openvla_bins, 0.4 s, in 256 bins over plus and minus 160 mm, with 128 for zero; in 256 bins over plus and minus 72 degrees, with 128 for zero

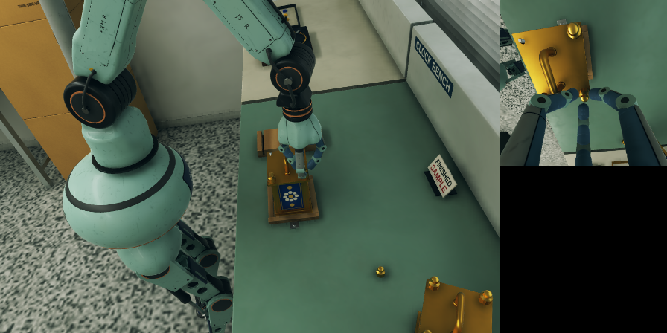R 121 2 862, 17 73 67, 77 33 -55, 19, tips 0 -18 147, 16 9 146, -15 8 146. Base. Camera 755, -17 -73 -66

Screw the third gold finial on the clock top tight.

128 128 128 114 65 71 35 128 128 128 128 128 128 128 128 128 128 128 128
